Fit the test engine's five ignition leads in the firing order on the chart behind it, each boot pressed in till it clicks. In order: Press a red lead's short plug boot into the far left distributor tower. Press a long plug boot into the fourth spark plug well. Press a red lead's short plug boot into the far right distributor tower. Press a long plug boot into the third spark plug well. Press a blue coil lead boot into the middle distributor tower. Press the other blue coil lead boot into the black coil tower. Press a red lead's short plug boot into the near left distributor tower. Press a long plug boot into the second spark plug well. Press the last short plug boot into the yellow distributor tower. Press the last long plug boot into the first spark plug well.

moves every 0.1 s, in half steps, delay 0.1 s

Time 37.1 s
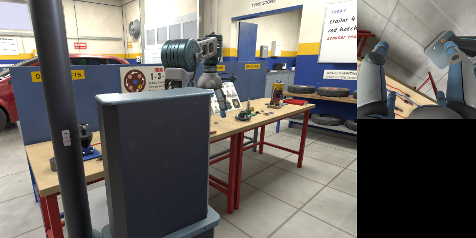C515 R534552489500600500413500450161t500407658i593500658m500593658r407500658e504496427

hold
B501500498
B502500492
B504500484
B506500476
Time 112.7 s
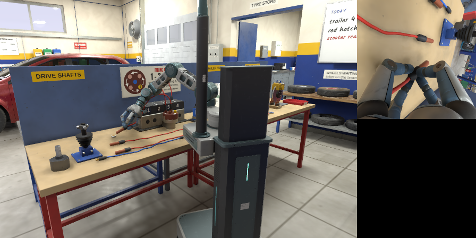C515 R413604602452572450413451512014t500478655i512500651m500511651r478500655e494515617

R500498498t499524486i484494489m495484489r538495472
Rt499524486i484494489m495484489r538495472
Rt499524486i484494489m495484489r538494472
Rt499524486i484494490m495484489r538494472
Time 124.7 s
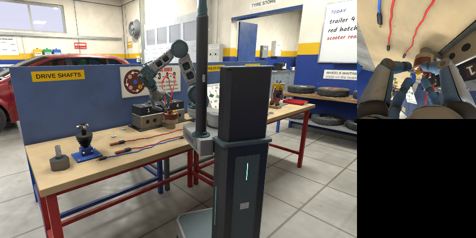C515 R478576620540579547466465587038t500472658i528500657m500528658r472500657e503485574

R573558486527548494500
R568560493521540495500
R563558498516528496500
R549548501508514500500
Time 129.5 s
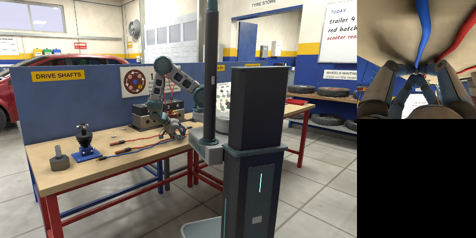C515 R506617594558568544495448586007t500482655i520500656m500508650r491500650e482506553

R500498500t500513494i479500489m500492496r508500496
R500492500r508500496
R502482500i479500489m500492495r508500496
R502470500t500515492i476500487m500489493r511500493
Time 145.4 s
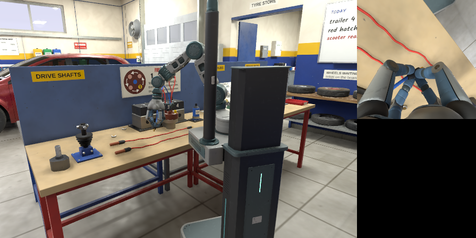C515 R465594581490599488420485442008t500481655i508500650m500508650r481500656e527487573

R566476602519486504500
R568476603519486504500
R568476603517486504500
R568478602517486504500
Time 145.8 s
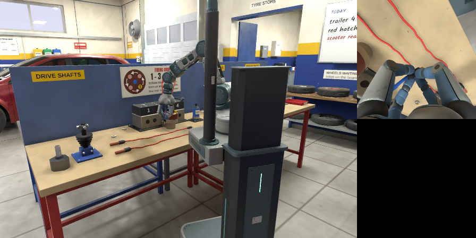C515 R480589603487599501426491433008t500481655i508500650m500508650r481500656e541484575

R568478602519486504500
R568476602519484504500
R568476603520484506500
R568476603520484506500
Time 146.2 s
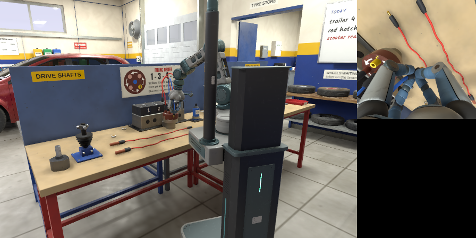C515 R494584625483598512434498425008t500481655i508500650m500508650r481500656e553483578

R568476602521484503500
R568476602521482503500t500530480r547500458
R566478602522482505500
R567478604522482505500
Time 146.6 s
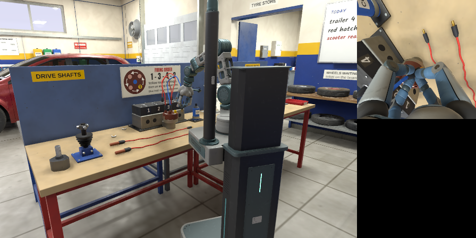C515 R509579647477595524444507417008t500481655i508500650m500508650r481500656e562484581

R565478606522480505500
R563480607524480505500e542520542
R561484607524480505500
R561486607526478504500
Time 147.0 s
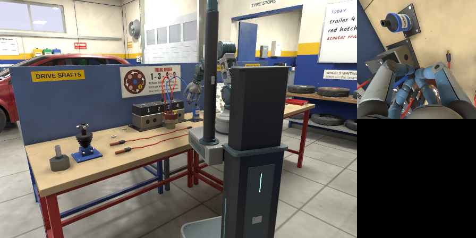C515 R522575670470589534456519412008t500481655i508500650m500508650r481500656e570487589

R555490608526476506500
R550498602526478506500
R541506589526478504500
R526514562523480503500
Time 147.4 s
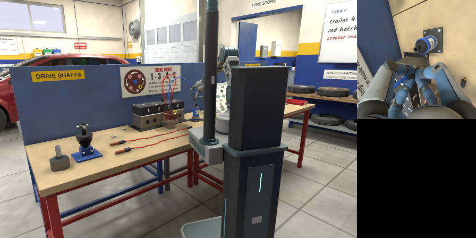C515 R534573693460581544471534411008t500481655i508500650m500508650r481500656e577494600

R512518536517486504500
R505512515511494504500
R501504504504498501500
R498502498
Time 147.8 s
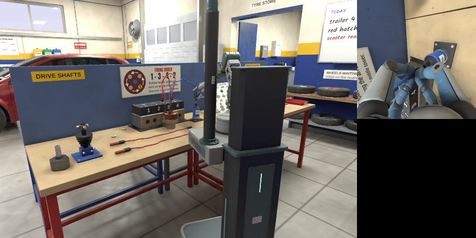C515 R538575703454574549479545413008t500481655i508500650m500508650r481500656e582500607

hold
hold
hold
R498502500
R498506500
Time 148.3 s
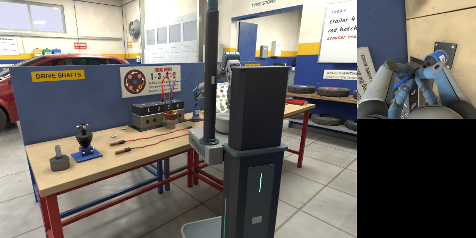C515 R538576702454574549480545413008t500481655i508500650m500508650r481500656e582500607

R498510500
R498512498
R500512498
R500510500
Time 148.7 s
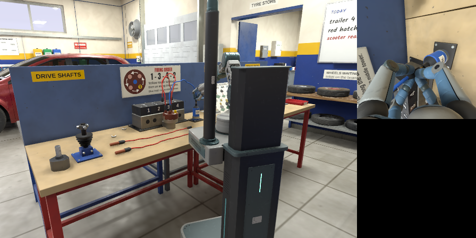C515 R537577703454574549480545413008t500481655i508500650m500508650r481500656e581501608

R500510500
R500512500
R500516500498500500500
R500518500
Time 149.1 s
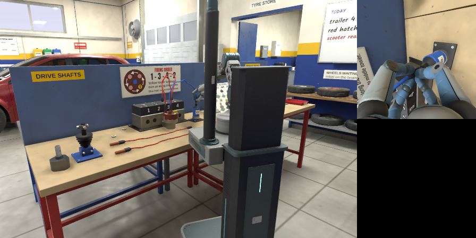C515 R537579703453574549480545413008t500481655i508500650m500508650r481500656e581501608

R500520500
R500518498
R500522498
R498526500
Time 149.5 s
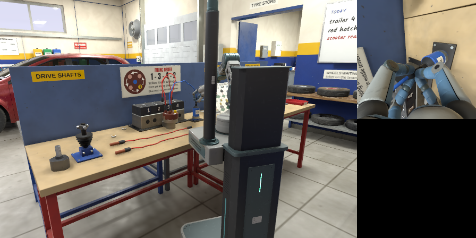C515 R538580702453573549480545413008t500481655i508500650m500508650r481500656e582502609

R498530500
R500534500t500530479r547500459
R500538500
R500534500
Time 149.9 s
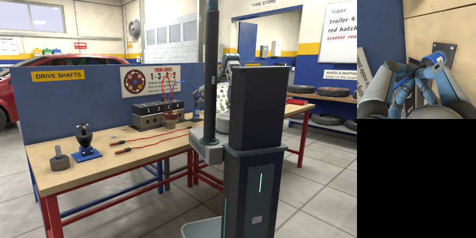C515 R538582703453573550479546413008t500481655i508500650m500508650r481500656e582503609

R498538500
R498544500
R498548500
R499504506498500500500
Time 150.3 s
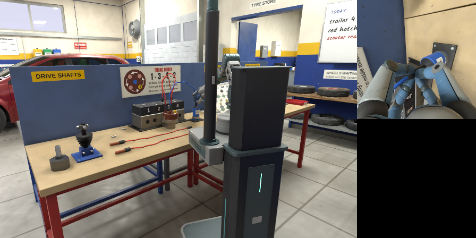C515 R538582703452572551479547414008t500481655i508500650m500508650r481500656e582503609

hold
hold
hold
hold
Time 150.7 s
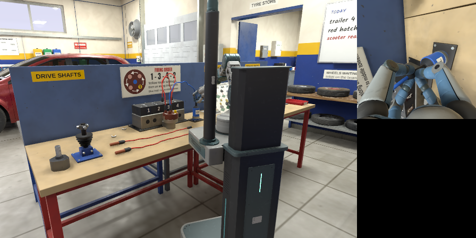C515 R538582703452572550479546414008t500481655i508500650m500508650r481500656e582503609

hold
R498502502t500522486i476500481m500476481r536500474
R500500500t500507496i492500495m500492495r512500494
R500498500498500498500t500499500i501500500m500501500r499500500
R500496500497500497500t500499500i501500500m500501500r499500500
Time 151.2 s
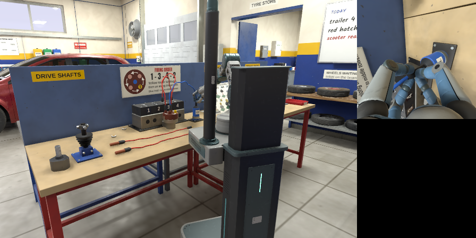C515 R538582702452572550479546413011t500480655i509500650m500509651r480500656e582502609

R498494502497500497500
R498492502497500497500
hold
hold
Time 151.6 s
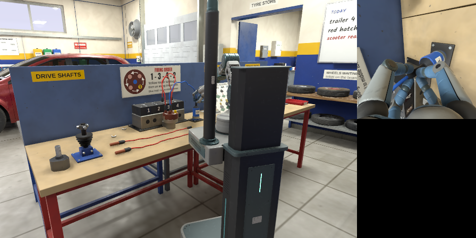C515 R538582702454575547481544412014t500478655i511500651m500511651r478500657e581502609

R498496502500500500500t500502499r502500499
hold
R500500500
R502500498t500502499r503500498
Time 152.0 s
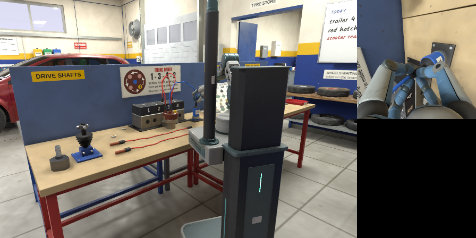C515 R538581703454575548481544412014t500479655i511500651m500511651r478500657e581502609

R502498498
R503494495
R506490492
R510486490r503500499
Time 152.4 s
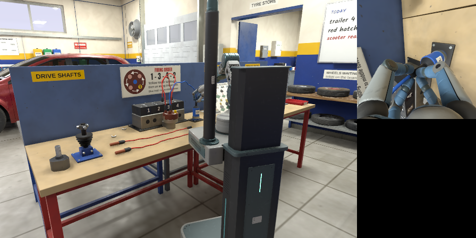C515 R538580702454575548481544412013t500479655i511500651m500511651r479500656e581502609

R513482487
R515480484500502500500t500498500i502500499m500501499r498500500
R511484483498510500500t500495501i508500502m500508502r493500501
R502492483498520500500t500494503i512500505m500512505r492500502
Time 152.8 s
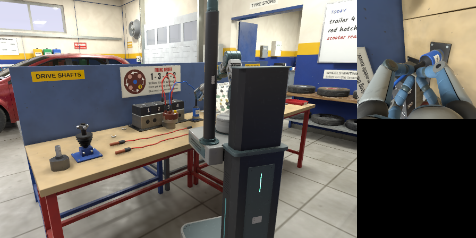C515 R541576699455575548479544413014t500479654i512500651m500512651r480500655e583499605

R491498479498530502500t500494503i512500505m500512505r494500502
R486502472499538504500i510500504m500510504
R481508463499548504500r498500501
R478514456497554507500t500499500m500504501
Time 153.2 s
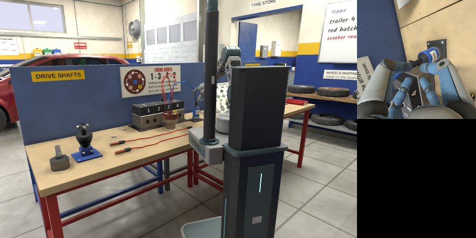C515 R540576695465575557458542420034t500473657i525500656m500525656r473500657e579493598

R477518454498558509500t500499500i502500501m500502501
R477522454500560508500
R479524453500558508500
R480524455500558510500
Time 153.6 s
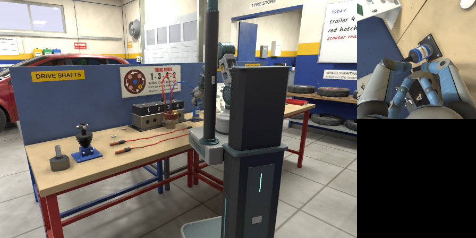C515 R536580685487573566426537444037t500472657i528500657m500528657r472500658e568488590

R484526458501560514500
R484528458503558514500
R486528458504558516500
R489528459504558518500
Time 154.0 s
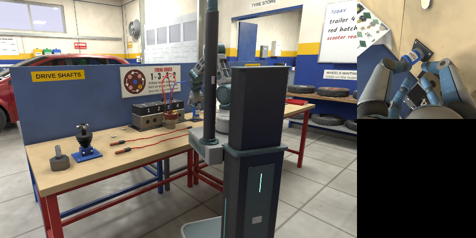C515 R533585676507572569406529480037t500472657i528500657m500528657r472500658e553487588

R491528461506556519500
R491528461508556519500
R491526461509556521500
R490526463511554522500
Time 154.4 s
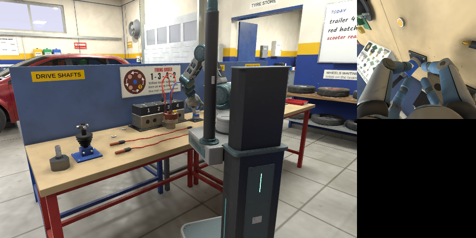C515 R532591667525571566403515521037t500472657i528500657m500528657r472500658e539490588

R490526465514552524500
R488524464514552524500
R486524464516552525500
R482524465518550525500e456520496
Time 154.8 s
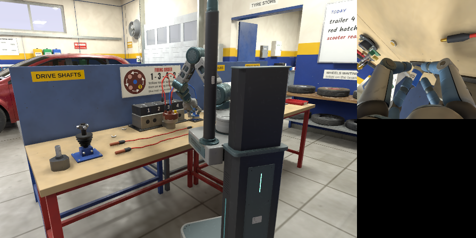C515 R530596660537570561418495556037t500472657i528500657m500528657r472500658e527494588

R480524466520550524500e458524495
R476526465520548526500
R472528467522548526500
R471530470524546525500
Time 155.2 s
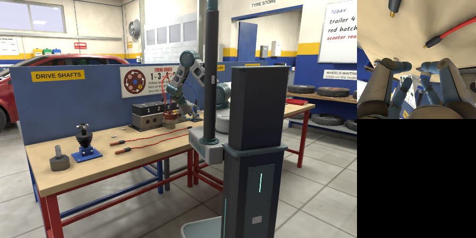C515 R525602652545569556445471579037t500472657i528500657m500528657r472500658e518498587

R472530476524540523500
R478528483521532520500
R487526489514524515500
R492522494510518510500
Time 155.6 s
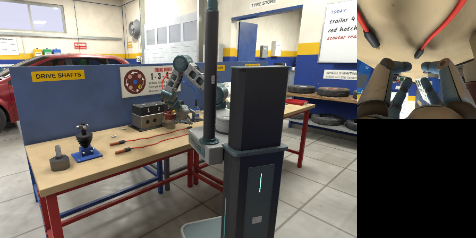C515 R520608647550568554474452584037t500472657i528500657m500528657r472500658e508504586

R498512498505510505500
R498504500
hold
hold
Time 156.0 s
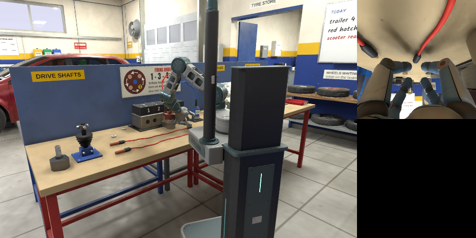C515 R519610647551568553481448583037t500472657i528500657m500528657r472500658e505507586

R500516500500498502500
R500530500500496502500
R500532500
R500526498t500504500i495500500m500495500r505500500
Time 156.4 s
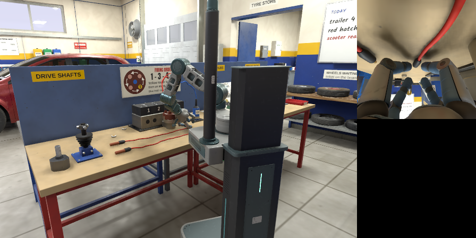C515 R519614647549568554480448583037t500472657i528500657m500528657r472500658e504509587

R502516498
R503508497t500504500i501500500m500495500r505500500
R505506497t500504500i503500500m500495500r505500500
R505504497t500504498i491500497m500491496r509500496
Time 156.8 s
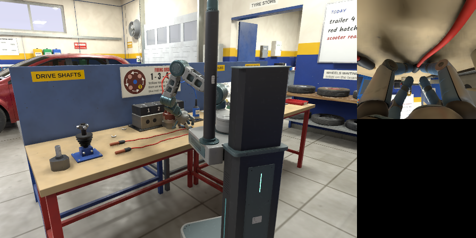C515 R519617647549568555480448583028t500477657i524500657m500523657r477500658e503511588

Rt500517491i470500484m500471483r529500483
Rt500529481i455500467m500458466r542500466
Rt500530479i455500464m500464468r536500468
Rt500524484i463500472m500475479r526500479
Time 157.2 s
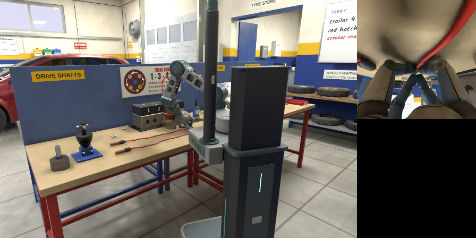C515 R520617646549568554480448583009t500480655i519500655m500508650r492500651e503511588

R500500500t500519490i470500480m500482487r519500487
R500498500t500514493i476500486m500488492r513500492
R500490500t500513494i478500488m500489494r511500494
R500482500
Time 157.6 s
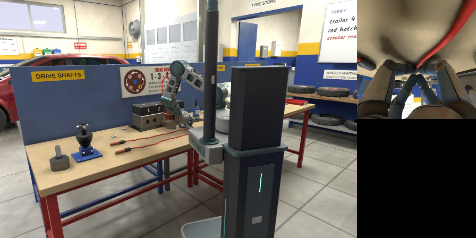C515 R520617646549568554480448583011t500480655i519500655m500509651r491500651e503511588

R500470500
R500462500
R502456500
R502454500
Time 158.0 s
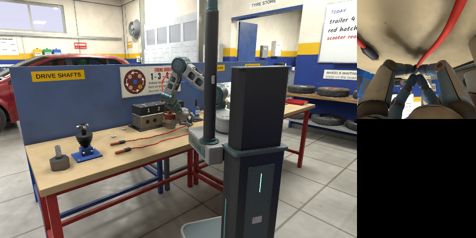C515 R520610646549568554480448583011t500479655i519500656m500509652r491500652e505507586

R502470500
hold
hold
hold
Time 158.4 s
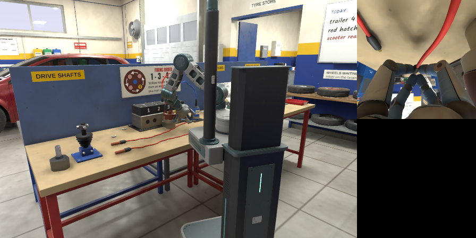C515 R520605646549568554480448583011t500479655i519500656m500509652r491500652e508502585

R510478492
R518458481498500502500
R513448475492502518500
R503452475485504534500t500516492i475500485m500486490r515500490
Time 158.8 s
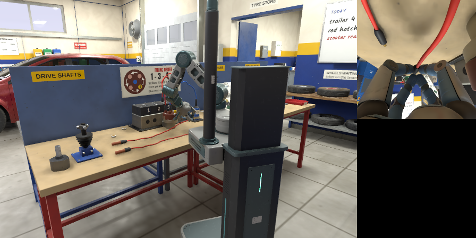C515 R522600643548570554481448584011t500479655i519500656m500509652r491500652e512498583

R491456479482506547500t500519490i470500481m500481487r520500486
R486462483481508551500t500523487i466500476m500476482r524500482
R481464488479508552500t500526484i462500471m500473478r528500477
R475464491477508552500t500528481i458500466m500469473r531500473
